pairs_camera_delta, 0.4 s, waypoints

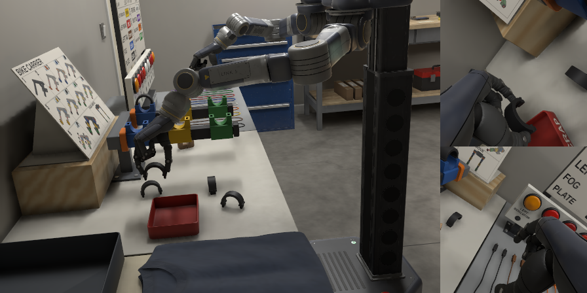R -68 -265 1755, -11 96 25, -99 -9 -9, 49, tips 15 3 124, 15 90 126, 6 44 74, -10 40 66, -21 40 59. L -172 57 1183, 9 99 9, 99 -10 3, 33, tips 15 -12 125, 16 -76 125, 6 -44 63, -10 -42 56, -22 -41 51. Base. Camera 560, -8 -94 -34

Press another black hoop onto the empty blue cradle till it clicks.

R: position x=-2 y=+2 z=-2 rotation rx=+0.2 ry=+0.0 rz=-0.1 grip=+1 thumb thumb_x=+0 thumb_y=+0 thumb_z=+0 index index_x=+0 index_y=+0 index_z=+0 middle middle_x=+0 middle_y=+0 middle_z=-1 ring ring_x=+0 ring_y=+0 ring_z=+0 little little_x=+0 little_y=+0 little_z=+0 | L: position x=-1 y=+3 z=-1 rotation rx=+0.2 ry=+0.0 rz=-0.1 grip=-15 thumb thumb_x=+2 thumb_y=-19 thumb_z=-3 index index_x=+2 index_y=+18 index_z=-3 middle middle_x=+0 middle_y=-1 middle_z=-1 ring ring_x=+0 ring_y=+0 ring_z=+0 little little_x=+0 little_y=+0 little_z=+0 | base forward=-18 left=-15 turn_left=+0.0
